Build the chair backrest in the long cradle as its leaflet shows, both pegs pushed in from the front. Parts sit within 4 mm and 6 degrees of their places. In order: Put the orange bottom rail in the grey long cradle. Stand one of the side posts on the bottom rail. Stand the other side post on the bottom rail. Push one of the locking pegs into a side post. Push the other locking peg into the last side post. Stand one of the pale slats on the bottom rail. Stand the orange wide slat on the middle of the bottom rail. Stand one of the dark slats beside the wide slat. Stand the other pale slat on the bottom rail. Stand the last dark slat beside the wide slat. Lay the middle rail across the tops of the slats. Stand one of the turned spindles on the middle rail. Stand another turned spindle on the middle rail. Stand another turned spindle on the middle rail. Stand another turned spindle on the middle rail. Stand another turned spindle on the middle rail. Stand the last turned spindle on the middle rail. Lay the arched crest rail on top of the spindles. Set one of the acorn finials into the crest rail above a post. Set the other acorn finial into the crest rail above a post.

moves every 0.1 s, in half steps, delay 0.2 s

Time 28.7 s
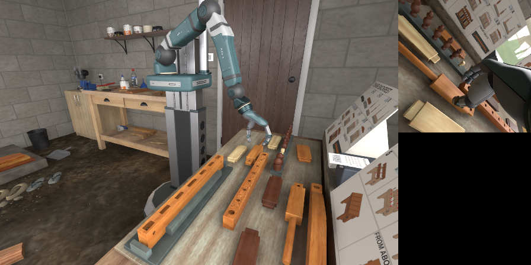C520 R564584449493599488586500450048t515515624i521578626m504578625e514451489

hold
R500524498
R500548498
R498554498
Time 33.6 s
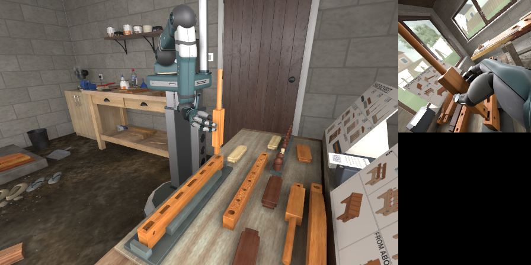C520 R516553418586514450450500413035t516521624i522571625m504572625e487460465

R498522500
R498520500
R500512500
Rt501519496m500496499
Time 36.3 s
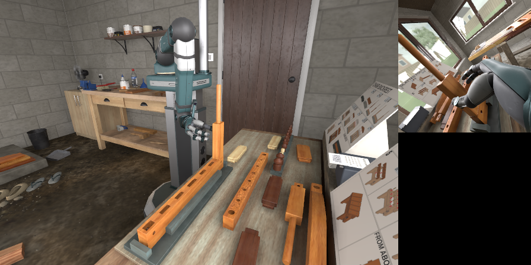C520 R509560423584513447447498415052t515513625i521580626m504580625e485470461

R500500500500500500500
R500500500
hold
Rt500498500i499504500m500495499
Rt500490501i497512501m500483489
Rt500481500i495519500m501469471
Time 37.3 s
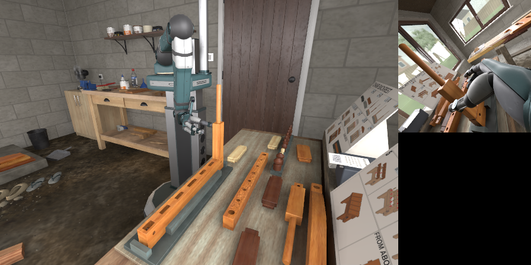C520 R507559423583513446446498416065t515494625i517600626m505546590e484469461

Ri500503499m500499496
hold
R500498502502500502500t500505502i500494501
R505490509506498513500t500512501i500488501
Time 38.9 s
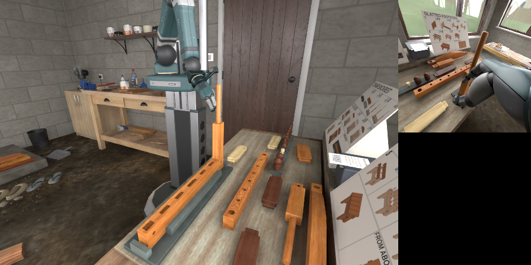C520 R524548437540592501505499400023t515520625i515572626m506543575e482421494

R595554418475456525500t501511498i501491498m500500497
R593556417473458521500t500502500i500501500m500500501
R593556417471460518500
R594556415471462518500
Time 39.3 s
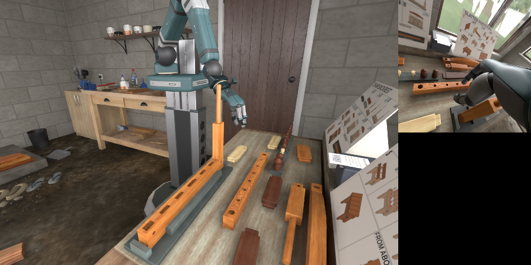C520 R543558421518598497541489409013t515526624i516564624m506543572e494436483

R592558415469462520500
R592558415469464520500
R590558417469466520500
R582558426471468518500
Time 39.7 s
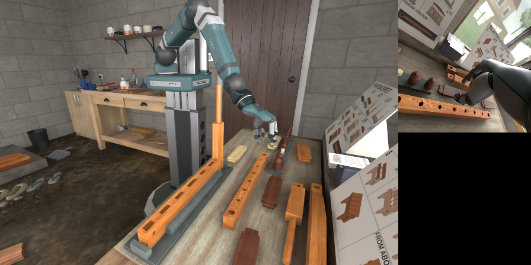C520 R563569402506598480567481428019t515523624i515570625m506543574e504458475

R571558437474474515500
R546554458483484508500
R523548479490492503500
R507530493
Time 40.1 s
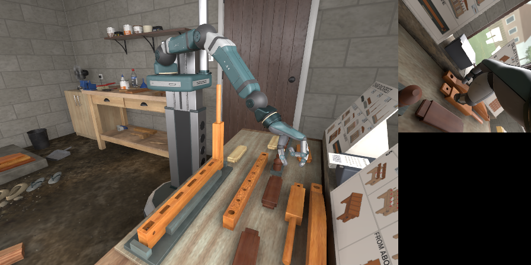C520 R579580387499593463583480448019t515523624i515570625m506543574e510484472

hold
R500502500498500500500
hold
R500502500500500500500
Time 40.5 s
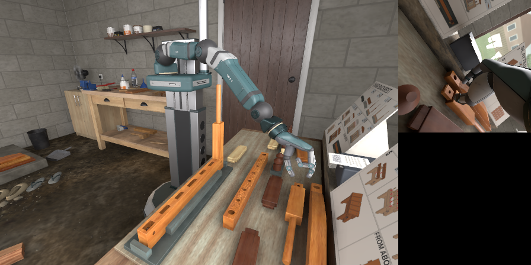C520 R581585385499592460584479451019t515523624i515570625m506543574e510489472

hold
hold
R498522502
R496544503
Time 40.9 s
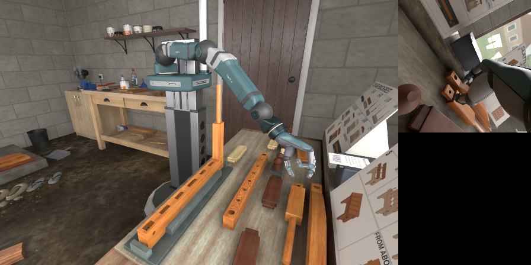C520 R581585385499592460585479451019t515523624i515570625m506543574e510490472

R496552503
R498544500
R500528500
hold
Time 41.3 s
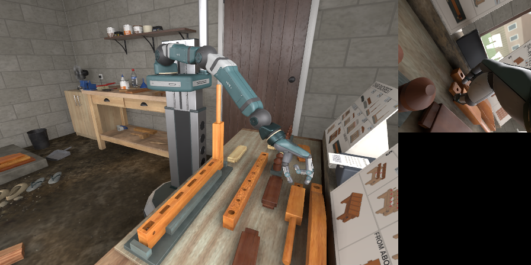C520 R580594385499592460585479451019t515523624i515570625m506543574e509499473

hold
Rt500505500i499495500
hold
Rt500505500i500495500
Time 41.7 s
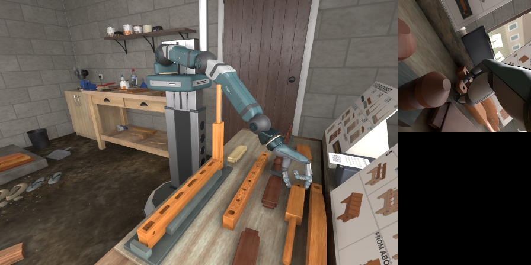C520 R580596385499592460585479451018t515523624i515570625m506543574e509501473

Rt500505500i500494500
Rt501502499i501497499
Rt501507498i501492498m500500498
Rt501513496i502487496m500500497
Rt501515496i502486496
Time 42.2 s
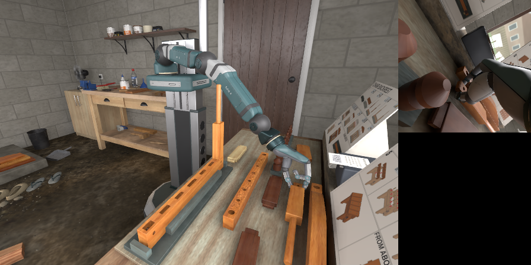C520 R580596385499592460585479451012t515527624i515565625m506543574e509501473

Rm500500497
Rm500500497
Rm500500497
Rm500500497
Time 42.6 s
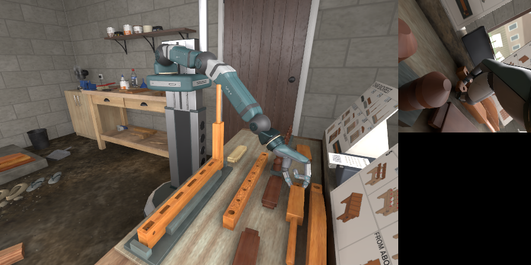C520 R580596385499592460585479451011t515528624i515564625m506544570e509501473

hold
R501500504m500500497
R510498519503500496500
R522498535505500495500t502514496m500500497
R529498544507500495500
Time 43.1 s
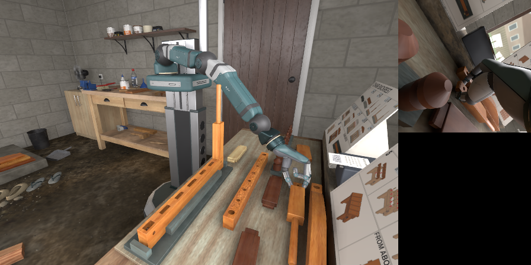C520 R581596387500592460584479451011t515528624i515564625m506544566e510500473

R532498547507500495500
R532498547507498495500m500501498
R532500547507498495500
R532498547507500495500
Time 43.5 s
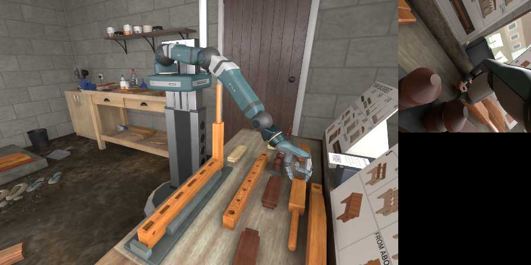C520 R588596397504594465584478450011t515528624i515564625m506544564e514496476

R532498551507500495500
R530498550509500495500
R527498552509500495500
R526500552509498495500
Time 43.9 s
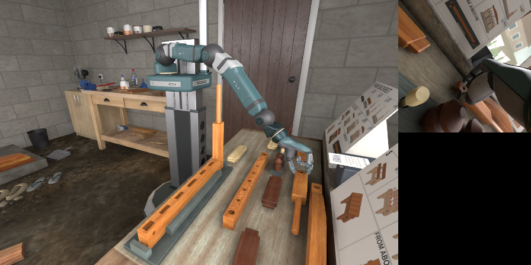C520 R594596407508595470583477450011t515528624i515564625m506545563e517492479

R523500553506498497500
R518500551506498497500
R512500544506500497500t502510497i501490497
R507500527t501504499i501496499
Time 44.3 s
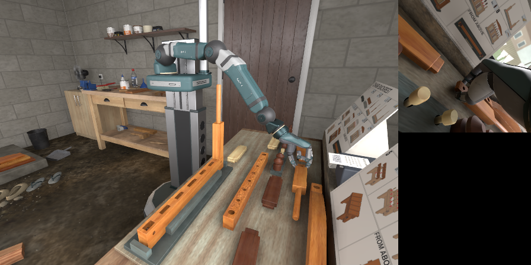C520 R599596418511596475583478449011t515528624i515564625m506545563e521488483

R503498510502500500500t500499500i500501500
Rt500497500i500503500
Rt500495500i500505500
Rt501494500i500507500m500499505
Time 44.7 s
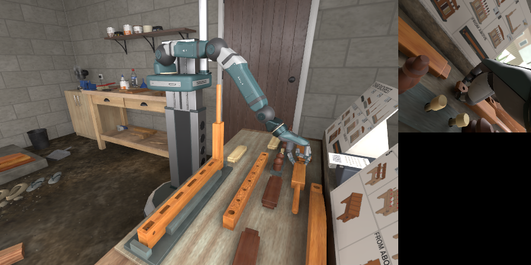C520 R600596421511597477583478449014t515526624i515566625m506545563e521487484

Rt501496500i500505500m500498507
Rm500499509
hold
Rm500501504
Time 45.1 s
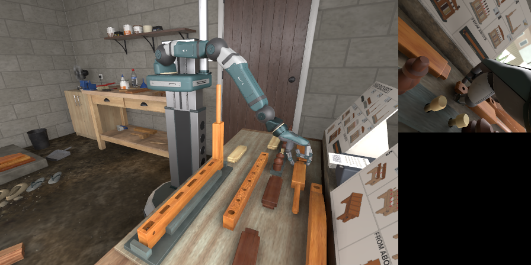C520 R600596421511597477583478449021t515521624i515572625m506543569e521487484

hold
Rm500500502
hold
R498496502
R497480504
R497458508
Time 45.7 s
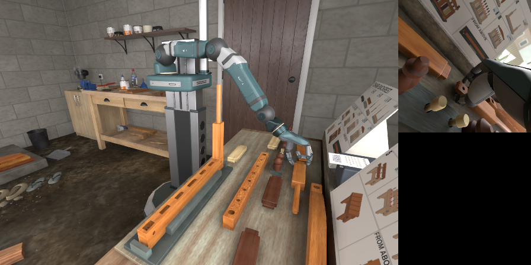C520 R600596421511597477583478449022t515521624i515573625m506543574e521487484

R495440509
R495432509500500500500
R497440508
R497458506
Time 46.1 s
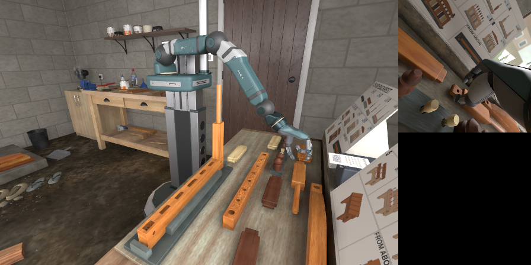C520 R599586423511597477583478449022t515521624i515573625m506543574e521475485

R500480502
R500492500
hold
hold
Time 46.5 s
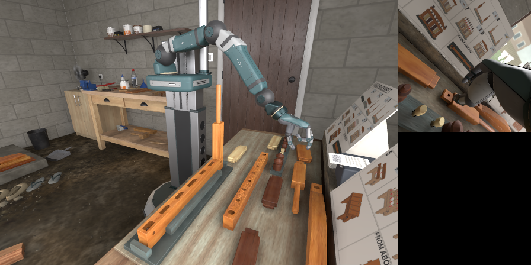C520 R599579424512597477583478449022t515521624i515573625m506543574e520470486

hold
Rt500497501i500505501m500500504
Rt499487502i501515502m499502519
Rt500478502i501525501m497522542
Rt500474499i505524498m498555545
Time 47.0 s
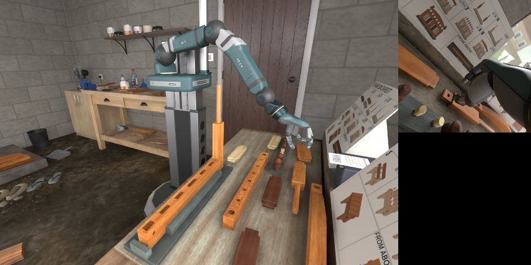C520 R599579424511597477583478449025t515520624i515575626m506543576e520470486

Rt500478497i505519497m499554531
Rt500487497m500539511
Ri502507498m500519500
Rm500510500
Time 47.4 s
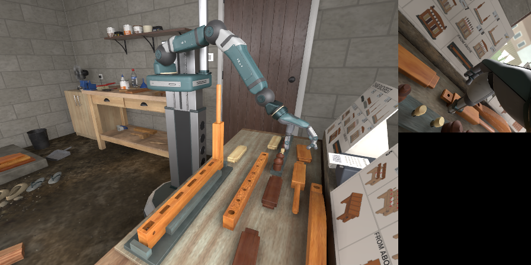C520 R599579424511597477583478449090t515492624i520601626m504593625e520470486

R496498499502502500500t500505501i500495500m500494499
R473492488512510504500t500511501i500488501m500488500
R445486477521520507500t500514501i500486501
R412476462533534508500t500512500i500488500m500488500
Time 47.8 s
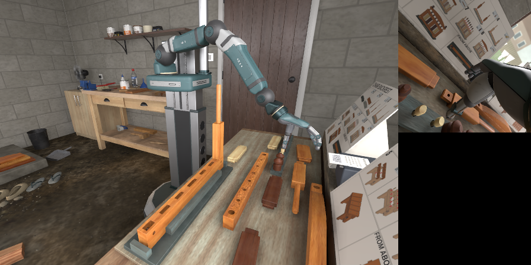C520 R598579423511597479583479448095t515491624i521601625m504600625e519468485

R387470453543546512500t500511500i500489500m500488500
R376468449547552514500t500512500i500489500m500488500
R372468449547554514500t500504500i500499500m500499500
R370468447547558514500t500508500i500497500m500499500
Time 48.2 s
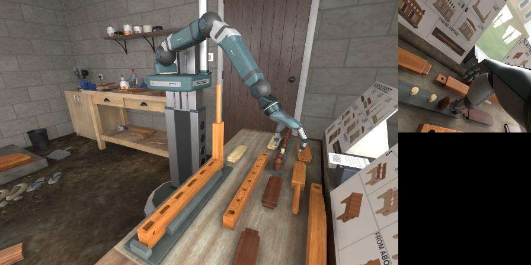C520 R578574416502600503566501425064t515506624i521585626m504584625e510459480

R370468447545560514500t500503500i500497500m500498500
R376472449541556513500t500504500
R389476455535550513500t500504500i500497500
R412482464527540510500t500499500i500499500
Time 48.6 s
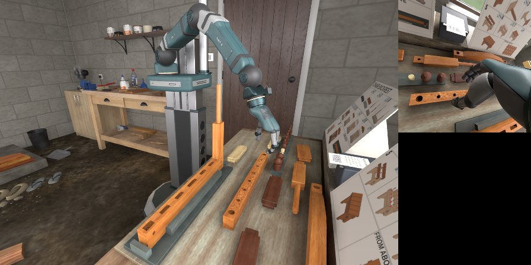C520 R552567407501594535528533410052t515514625i521581626m504581625e499457472

R439488476519528507500t500499500
R467494488510514503500t500499500
R488496496504504503500
R498498500
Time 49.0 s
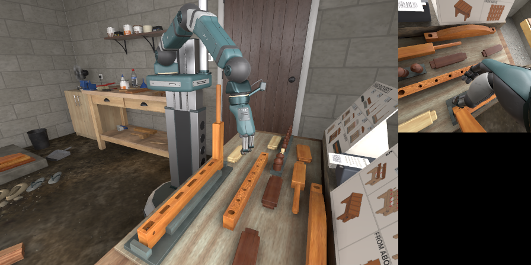C520 R536564401506586550502550413050t515514625i521579626m504579625e493459468

hold
B501500500
B507500500
B518500501
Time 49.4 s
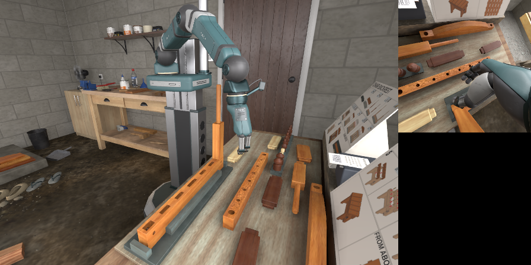C520 R535563401506586551502551414050t515514625i521579626m504579625e493459468

B532500501
B544500502
B554500502
B560500502
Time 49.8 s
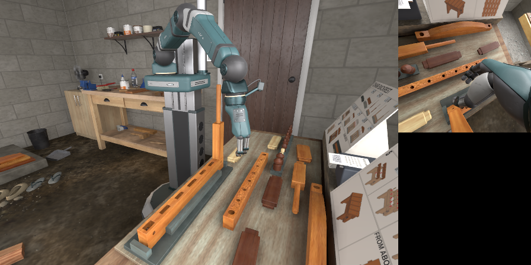C520 R531563393506586551502551414050t515514625i521579626m504579625e487459457

B563500502
B564500503
B561500503
B555500503
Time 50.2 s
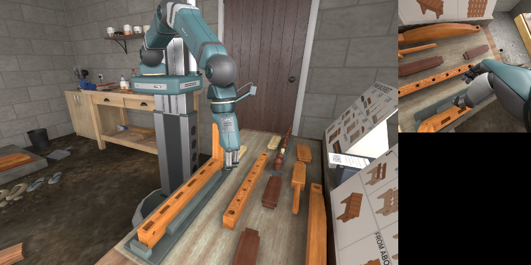C520 R519563371506586551502551414050t515514625i521579626m504579625e474459435

B546500502
B535500501
B523500501
hold
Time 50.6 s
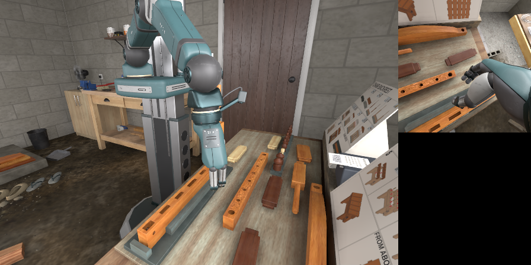C520 R509563352505586551503551414050t515514625i521579626m504579625e464459417

B501500504
B499500511
B500500521
B500500530
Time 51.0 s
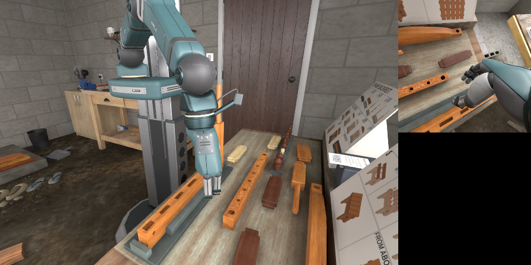C520 R508563350505586551504551414050t515514625i521579626m504579625e465459416

R502500500 B500500539
B500500547
B499500554
R500500500 B499500560
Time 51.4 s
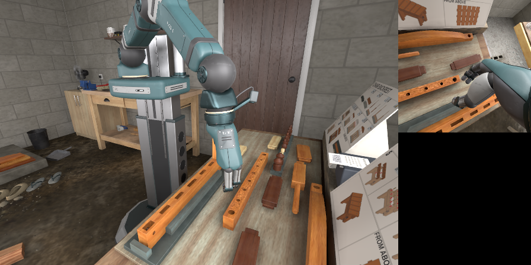C520 R522563358500586551512551415050t515514625i521579626m504579625e474459420

B500500566
B500500572
B499500576
R500500502 B499500579
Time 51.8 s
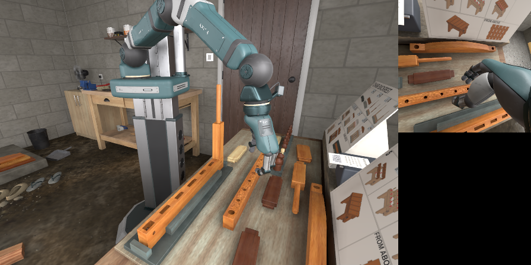C520 R547563377490586550528551418050t515514625i521579626m504579625e488459429

B500500581
B500500584
B499500585
B499500584
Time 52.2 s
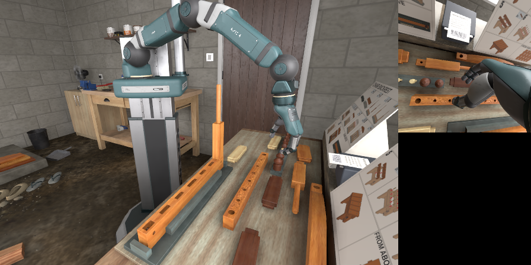C520 R572563408479586547546551427050t515514625i521579626m504579625e503459445

B500500583
B500500580
B499500577
B499500573
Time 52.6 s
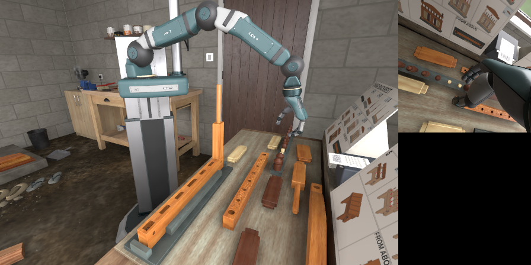C520 R591563445468586540563551441050t515514625i521579626m504579625e514459463

B500500569
B500500563
B500500555
B499500548
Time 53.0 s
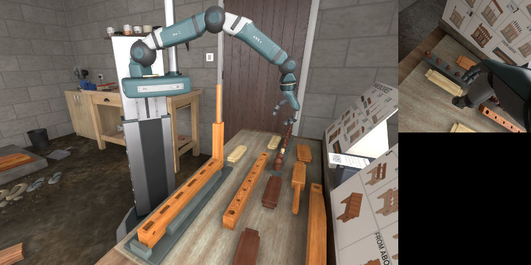C520 R598563480460586532574551455050t515514625i521579626m504579625e520459481

R498498498 B499500541
B500500533
B500500524
B500500516
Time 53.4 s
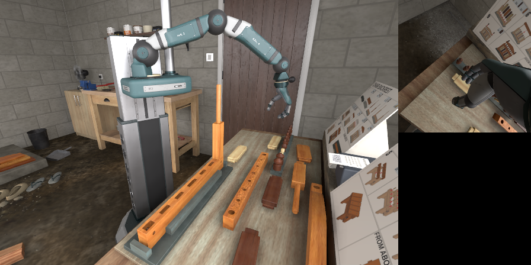C520 R599563503456586526579551466050t515514625i521579626m504579625e521459492

R500500498
hold
hold
hold
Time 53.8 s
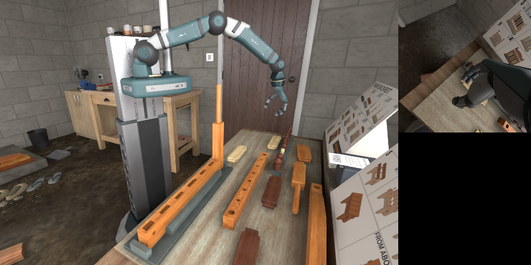C520 R599563509455586525580551469050t515514625i521579626m504579625e522459495

hold
R496504469500500498500
R492508434499502496500
R489512400499504492500
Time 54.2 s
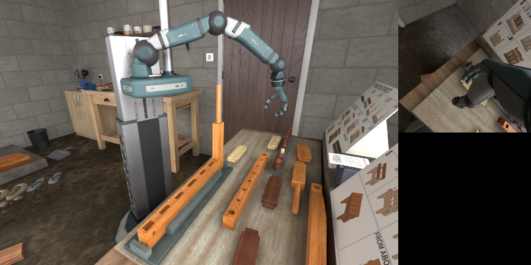C520 R599563508455586525580551469050t515514625i521579626m504579625e521459493

R486518375497504492500
R483520365495504491500
R484520361495504489500
R482520360493504489500
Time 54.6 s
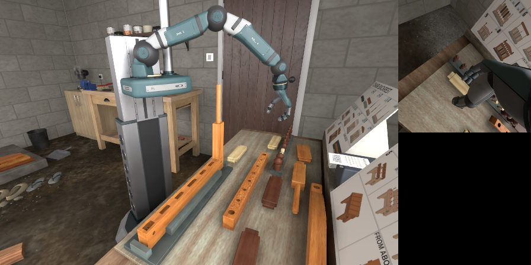C520 R597567486461589524582546466050t515514625i521579626m504579625e520456482

R482520360493504491500
R484520361493504493500
R484520361491504493500
R484518359491504493500
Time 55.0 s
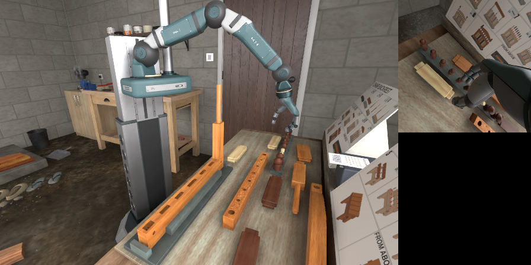C520 R594571457468592522584538461050t515514625i521579626m504579625e518457467

R482520360491502493500
R484520361489502492500
R484520363489502492500
R485520371489502494500
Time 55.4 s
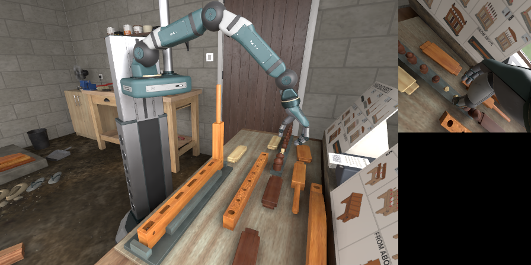C520 R591576427473595516585532457050t515514625i521579626m504579625e515462454

R485524387491502495500
R490532422492500497500
R494536457
R498526484
